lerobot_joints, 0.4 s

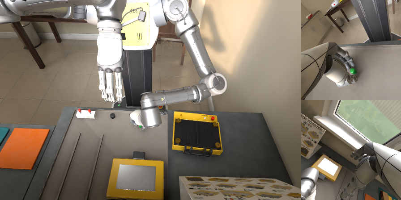R joints 107 39 -67 98 -104 94 -100, 561 38 443, 0 0 -100, 100 0 0, 104, tips 9 -10 133, 25 112 135, 7 113 135, -11 113 131. L joints 40 36 -53 111 88 -86 -67, 450 75 23, 0 1 -100, 73 68 1, 26, tips 15 -29 134, 26 -71 136, 7 -72 135, -11 -44 71. Torso joints 723. Base. Camera 949 150 836, -64 -3 -77, -4 100 0
{"right_j1.pos": 106.5, "right_j2.pos": 39.5, "right_j3.pos": -66.6, "right_j4.pos": 97.8, "right_j5.pos": -103.9, "right_j6.pos": 93.8, "right_j7.pos": -100.1, "right_grip.pos": 100, "right_thumb_x.pos": 8.8, "right_thumb_y.pos": -10.0, "right_thumb_z.pos": 133.1, "right_index_x.pos": 24.9, "right_index_y.pos": 112.2, "right_index_z.pos": 134.9, "right_middle_x.pos": 6.5, "right_middle_y.pos": 112.7, "right_middle_z.pos": 135.3, "right_ring_x.pos": -11.4, "right_ring_y.pos": 113.1, "right_ring_z.pos": 131.3, "left_j1.pos": 39.9, "left_j2.pos": 36.2, "left_j3.pos": -52.8, "left_j4.pos": 111.0, "left_j5.pos": 88.4, "left_j6.pos": -86.2, "left_j7.pos": -67.2, "left_grip.pos": 25, "left_thumb_x.pos": 15.1, "left_thumb_y.pos": -29.5, "left_thumb_z.pos": 134.3, "left_index_x.pos": 25.6, "left_index_y.pos": -71.4, "left_index_z.pos": 135.5, "left_middle_x.pos": 6.6, "left_middle_y.pos": -71.6, "left_middle_z.pos": 135.4, "left_ring_x.pos": -11.1, "left_ring_y.pos": -43.6, "left_ring_z.pos": 71.0, "t1.pos": 723.0, "forward.pos": 0.0, "left.pos": 0.0, "turn_left.pos": 0.0}

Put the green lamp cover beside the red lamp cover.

{"right_j1.pos": 106.5, "right_j2.pos": 39.5, "right_j3.pos": -66.6, "right_j4.pos": 97.8, "right_j5.pos": -103.9, "right_j6.pos": 93.8, "right_j7.pos": -100.0, "right_grip.pos": 100, "right_thumb_x.pos": 8.8, "right_thumb_y.pos": -9.9, "right_thumb_z.pos": 133.1, "right_index_x.pos": 24.9, "right_index_y.pos": 112.2, "right_index_z.pos": 134.9, "right_middle_x.pos": 6.5, "right_middle_y.pos": 112.7, "right_middle_z.pos": 135.4, "right_ring_x.pos": -11.4, "right_ring_y.pos": 113.0, "right_ring_z.pos": 131.4, "left_j1.pos": 39.8, "left_j2.pos": 36.2, "left_j3.pos": -52.9, "left_j4.pos": 111.0, "left_j5.pos": 88.3, "left_j6.pos": -86.1, "left_j7.pos": -67.3, "left_grip.pos": 17, "left_thumb_x.pos": 16.1, "left_thumb_y.pos": -35.5, "left_thumb_z.pos": 134.3, "left_index_x.pos": 25.6, "left_index_y.pos": -66.4, "left_index_z.pos": 135.5, "left_middle_x.pos": 6.6, "left_middle_y.pos": -66.6, "left_middle_z.pos": 135.4, "left_ring_x.pos": -11.1, "left_ring_y.pos": -43.1, "left_ring_z.pos": 70.9, "t1.pos": 723.1, "forward.pos": 0.0, "left.pos": 0.1, "turn_left.pos": 0.0}
